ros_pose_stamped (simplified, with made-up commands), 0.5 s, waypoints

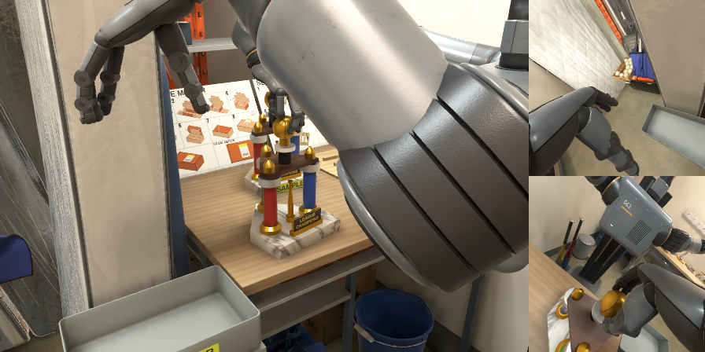R 491 39 270, 0 1 -100, -100 8 0, 50, tips 17 13 124, 27 79 125, 6 80 125, -13 40 66. L 291 441 408, 0 -1 -100, -64 -77 1, 96, tips 17 13 122, 29 -106 123, 6 -107 125, -18 -107 121. Base. Camera -162 645 509, 71 -59 -38, -65 -76 -3
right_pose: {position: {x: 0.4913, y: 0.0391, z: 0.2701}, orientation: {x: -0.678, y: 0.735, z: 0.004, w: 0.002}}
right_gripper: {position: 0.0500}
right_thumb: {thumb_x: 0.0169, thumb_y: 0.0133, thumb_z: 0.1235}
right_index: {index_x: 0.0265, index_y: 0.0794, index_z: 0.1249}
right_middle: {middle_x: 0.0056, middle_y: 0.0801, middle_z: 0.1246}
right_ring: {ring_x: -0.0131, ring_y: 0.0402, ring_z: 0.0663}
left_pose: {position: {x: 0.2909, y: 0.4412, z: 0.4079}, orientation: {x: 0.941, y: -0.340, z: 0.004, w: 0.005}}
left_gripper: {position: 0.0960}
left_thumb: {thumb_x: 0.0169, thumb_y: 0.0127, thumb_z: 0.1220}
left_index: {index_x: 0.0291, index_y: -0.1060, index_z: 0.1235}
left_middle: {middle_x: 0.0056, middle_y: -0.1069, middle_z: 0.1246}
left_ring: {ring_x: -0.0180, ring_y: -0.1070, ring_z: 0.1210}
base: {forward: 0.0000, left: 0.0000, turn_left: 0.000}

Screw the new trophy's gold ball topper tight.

right_pose: {position: {x: 0.4914, y: 0.0390, z: 0.2700}, orientation: {x: -0.471, y: 0.882, z: -0.002, w: 0.004}}
right_gripper: {position: 0.0333}
right_thumb: {thumb_x: 0.0169, thumb_y: 0.0216, thumb_z: 0.1225}
right_index: {index_x: 0.0265, index_y: 0.0744, index_z: 0.1237}
right_middle: {middle_x: 0.0056, middle_y: 0.0750, middle_z: 0.1237}
right_ring: {ring_x: -0.0132, ring_y: 0.0403, ring_z: 0.0611}
left_pose: {position: {x: 0.2902, y: 0.4416, z: 0.4079}, orientation: {x: 0.941, y: -0.339, z: 0.004, w: 0.005}}
